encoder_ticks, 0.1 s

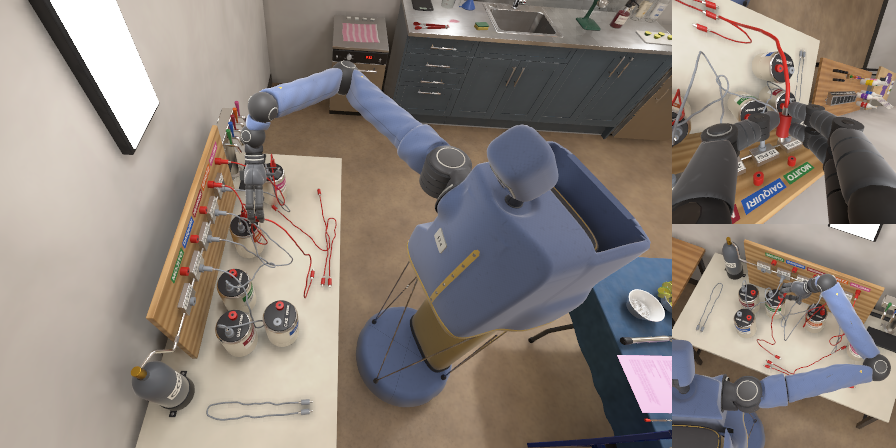R joints 88 78 -75 117 -70 26 62, 655 -369 503, 15 59 -79, 21 76 61, 9, tips 0 -16 176, 15 14 178, -15 17 178. Torso joints 814. Base. Camera 657 349 1460, -21 -53 -82, -95 29 6
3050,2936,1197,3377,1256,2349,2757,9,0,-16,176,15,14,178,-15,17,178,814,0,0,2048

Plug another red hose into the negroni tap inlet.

3065,2905,1169,3307,1182,2311,2682,0,0,9,164,15,-5,169,-15,-4,169,814,0,0,2048
